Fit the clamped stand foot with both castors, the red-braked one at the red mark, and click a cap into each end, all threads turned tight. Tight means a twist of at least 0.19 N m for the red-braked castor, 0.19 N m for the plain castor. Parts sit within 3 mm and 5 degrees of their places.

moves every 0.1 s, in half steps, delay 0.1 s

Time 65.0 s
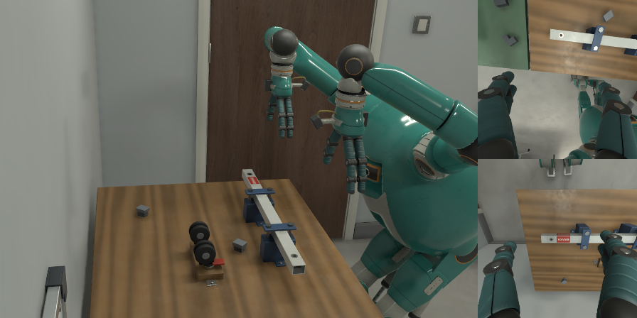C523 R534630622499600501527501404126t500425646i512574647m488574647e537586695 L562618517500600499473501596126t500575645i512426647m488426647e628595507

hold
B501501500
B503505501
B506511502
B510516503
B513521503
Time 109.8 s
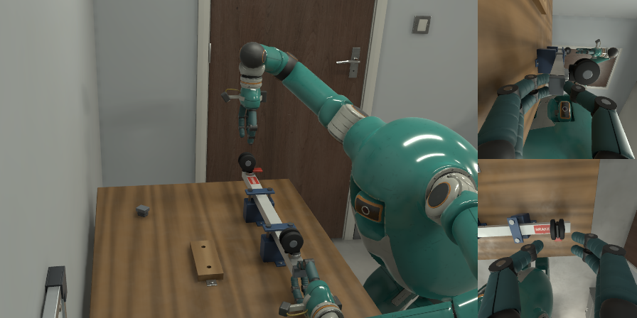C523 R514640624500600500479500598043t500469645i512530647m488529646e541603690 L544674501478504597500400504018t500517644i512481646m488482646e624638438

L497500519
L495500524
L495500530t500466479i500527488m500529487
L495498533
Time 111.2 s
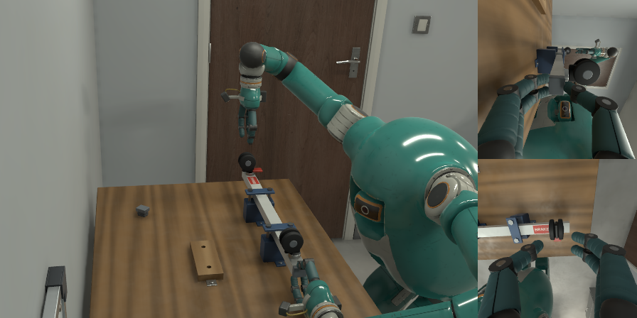C523 R513640624500600500479500598043t500469645i512530647m488529646e541603690 L544674501478504598501400504018t500517643i512481646m488482646e624639438

hold
R497502497 Lt500473486i500521491m500523490
R477510493500492500500 L502500494t500490497i500508498m500508498
R452520485500478500500 L504500493t500501500i500499500m500499500
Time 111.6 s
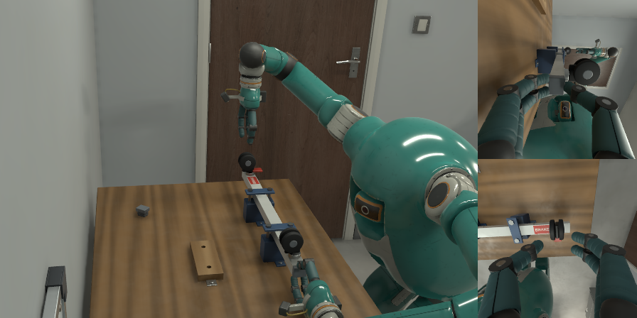C523 R513640624500600500479500598043t500469645i512530647m488529646e541603690 L544674501478504597501400504018t500517643i512481646m488482646e624638438

R431530472500458500500 L504498490t500502500i500498500m500498500
R419536462500442503500 L504498483t500503500i500497500m500497500
R413540457500438503500 L506498471t500503499i500497499m500497499
R410540454499442502500e449500443 L509496463t500509501i500493500m500492500
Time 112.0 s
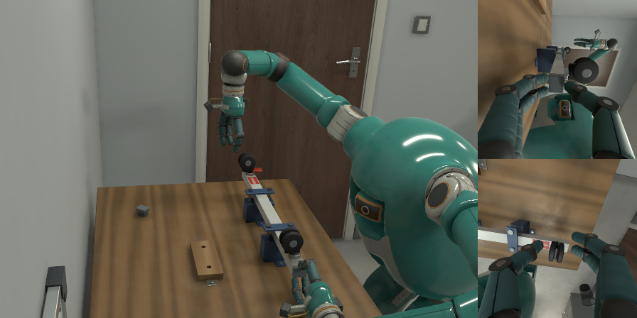C523 R497647617500600500446500584043t500469645i512530647m488529646e530603680 L544674499478504598501400504024t500520644i512478646m488479646e625638438

R406540450499452502500e449502434 L510480455t500509501i500493500
R401540449500464503500e447510427 L509462450
R400540450500474503500e448514420 L510448458t500504501
R399540449499480502500 L506442471
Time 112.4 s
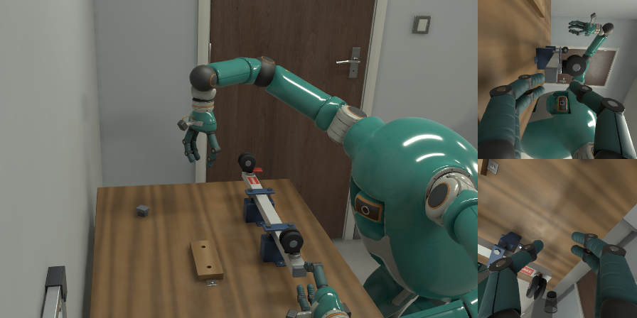C523 R479655608501600500423500564043t500469645i512530647m488529646e521604668 L546669490478504597500400504039t500528645i512472646m488472646e627634438

R399540449499484502500 L503454484
R400540450500486503500 L501466490t500501500
R409538455500488503500 L501482496
R416536462500488503500 L501494498i500499501
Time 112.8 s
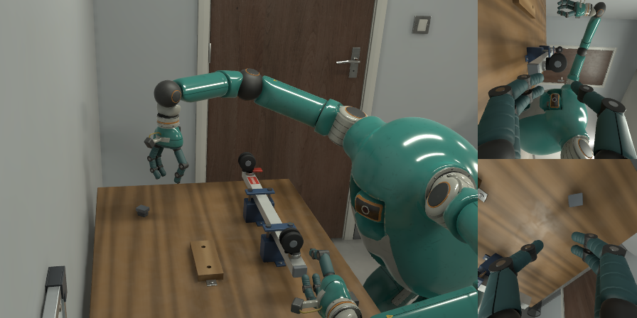C523 R457664597501600500415501553043t500469645i512530647m488529646e511610647 L547659485478504597500400504042t500530645i512471646m488471646e629628438

R433532471499488502500
R450528481499488502500
R471516491500490503500
R490506496500496503500
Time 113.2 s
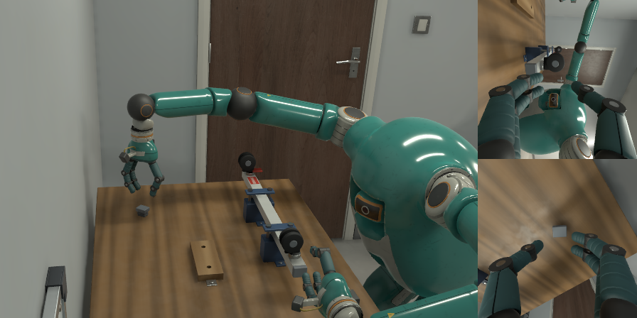C523 R441672590501600500410501544043t500469645i512530647m488529646e507619624 L547658485478504597500400504043t500531645i512470647m488471646e629628438

hold
hold
R505516504500502500500
R509534508
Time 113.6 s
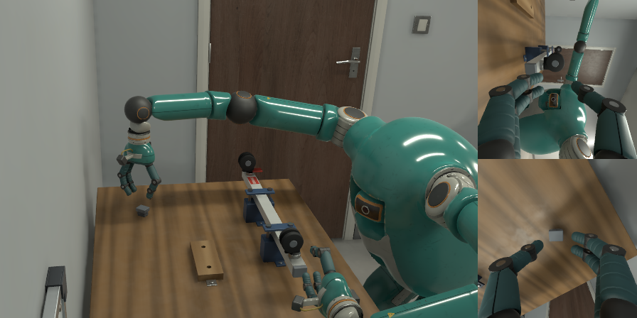C523 R441672590500600500410500543043t500469645i512530647m488529646e507619624 L547658485478504597500400504043t500531645i512470647m488471646e629628438

R506546508500502500500e499510528
R503548503
R501536498
R500522497
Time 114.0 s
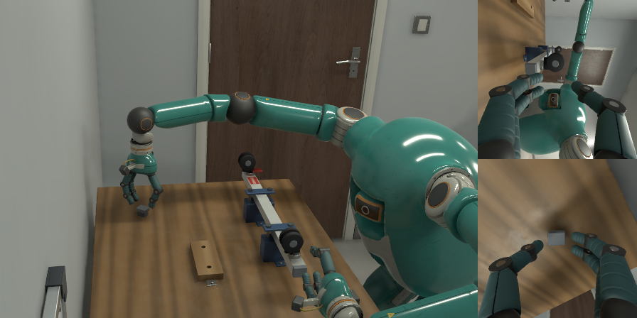C523 R442681591500600500410500544043t500469645i512530647m488529646e507622629 L547658485478504597500400504043t500531645i512470647m488471646e629628438

R498512499
R500506500t500504500i500495500m500496500
R500502500t500505500
R500502500t500505500i500495500m500496500
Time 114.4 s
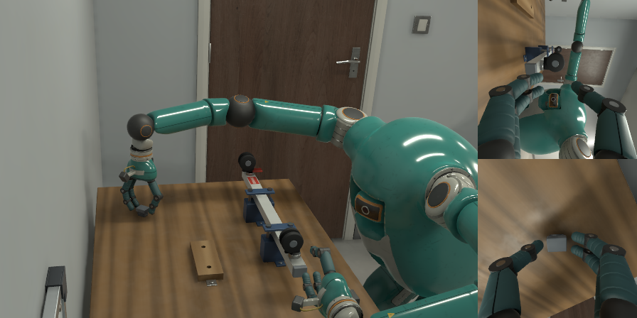C523 R442685591500600500410500544042t500470645i512529647m488529646e506624629 L547658485478504597500400504043t500531645i512470647m488471646e629628438

Rt500505500i500495500m500496500
R500500500t500505500i500495500m500496500
Rt500505500i500495500m500496500
Rt500505500i500494500m500496500
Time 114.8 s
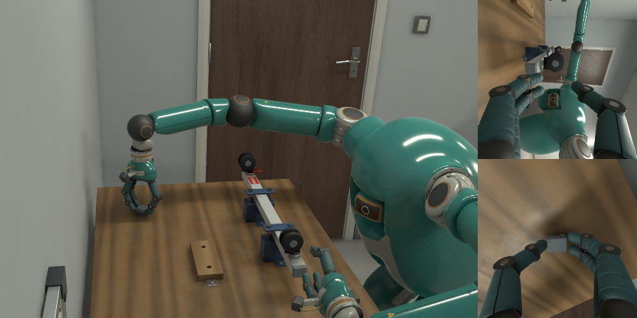C523 R442685591500600500410500544030t500476645i512523647m488524646e506624629 L547658485478504597500400504043t500531645i512470647m488471646e629628438

Rt500501500i500499500m500500501
Rt500515494i500488496m500490497
Rt500529486i500477490m500479492
Rt500538477i500469485m500470486
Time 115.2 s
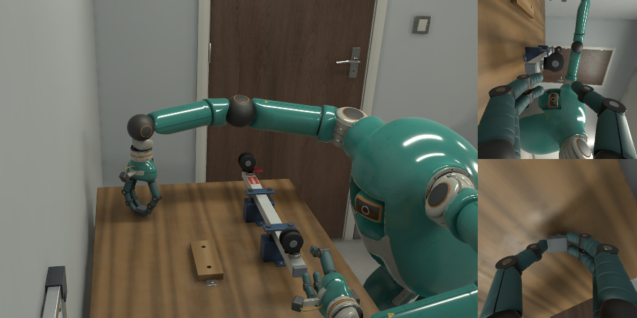C523 R442685591500600500410500544026t500478645i512521647m488522647e506624629 L547658485478504597500400504043t500531645i512470647m488471646e629628438

Rt500536479
Rt500536479i500469485
Rt500535480m500470487
Ri500468485
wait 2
R500492500
R502484501497500500500
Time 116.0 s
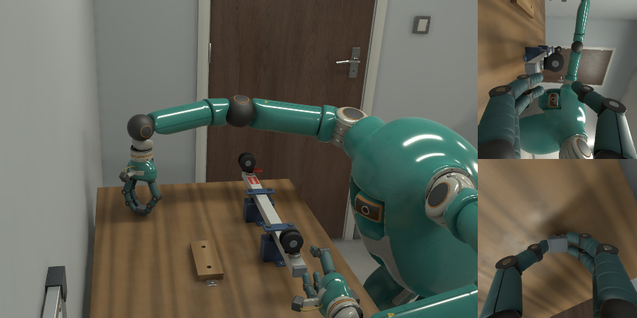C523 R442685591500600500410500544024t500480644i512521647m488522646e506624629 L547658485478504597500400504043t500531645i512470647m488471646e629628438

R506482505476492497500
R512486513456482493500
R512486523447480494500
R509482523444480497500
